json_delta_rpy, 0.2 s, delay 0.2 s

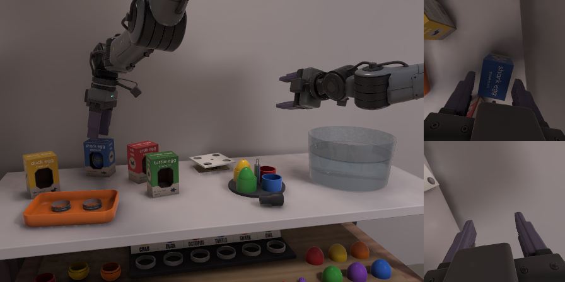R 474 -20 232, 93 28 -22, 28 -20 94, 64. L 574 486 123, -3 19 -98, 94 -33 -9, 60. Base. Camera -522 402 371, 95 -21 -25, -21 -98 0

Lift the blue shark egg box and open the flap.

{"left": {"position": {"x": -0.1, "y": 0.0, "z": -3.4}, "rotation": {"roll": 0.0, "pitch": 0.3, "yaw": 0.0}, "grip": 0.58}}
